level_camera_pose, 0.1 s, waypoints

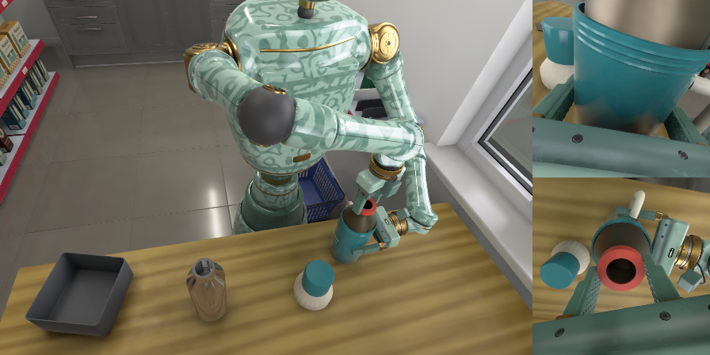R 280 586 466, -1 100 0, 83 1 55, 52. L 273 728 464, -96 18 -19, -19 0 98, 93. Base. Camera 817, 4 73 68, 100 -5 0
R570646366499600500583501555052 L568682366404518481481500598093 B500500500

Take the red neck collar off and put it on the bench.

R570645367499600501583500556042 L568682366403519482482501598083
